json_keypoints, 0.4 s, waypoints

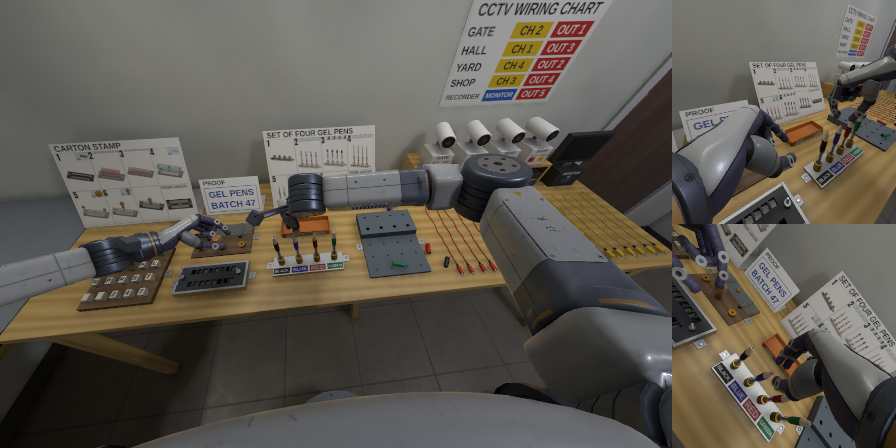R 542 60 180, 0 0 -100, 93 38 0, 19, tips 15 30 124, 23 64 126, 6 64 125, -10 40 66, -21 39 59. L 533 249 175, 3 -73 -68, -92 24 -30, 10, tips 15 -29 124, 15 -64 125, 7 -44 74, -10 -40 66, -21 -39 60. Base. Head -7 49. Camera 128 -9 656, 66 -8 -75, -12 -99 0
{"right": {"points": [541.3, 60.4, 299.6, 523.9, 53.0, 179.5, 559.7, 67.6, 179.6], "thumb": [15.3, 30.0, 124.2], "index": [23.4, 63.6, 125.7], "middle": [6.2, 63.6, 125.3], "ring": [-9.7, 39.9, 65.8], "little": [-21.2, 39.3, 59.4]}, "left": {"points": [530.0, 336.8, 256.3, 519.6, 252.6, 170.1, 547.3, 245.3, 179.2], "thumb": [15.2, -29.0, 124.0], "index": [15.4, -64.3, 124.9], "middle": [6.5, -43.7, 74.1], "ring": [-9.9, -40.1, 66.0], "little": [-21.0, -39.0, 59.5]}, "base": [0.0, 0.0, 0.000], "head": [-0.120, 0.849]}

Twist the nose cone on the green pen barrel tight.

{"right": {"points": [541.9, 42.0, 300.0, 529.1, 28.1, 179.9, 554.6, 56.9, 180.0], "thumb": [15.4, 30.0, 124.8], "index": [23.4, 63.8, 125.7], "middle": [6.1, 63.6, 124.8], "ring": [-9.8, 40.0, 65.3], "little": [-21.0, 39.3, 59.5]}, "left": {"points": [529.9, 336.8, 256.5, 519.5, 252.6, 170.2, 547.4, 245.2, 179.3], "thumb": [15.2, -28.5, 124.0], "index": [15.3, -64.4, 124.8], "middle": [6.4, -43.6, 73.4], "little": [-20.7, -39.0, 59.6]}, "base": [0.0, -0.1, 0.000]}
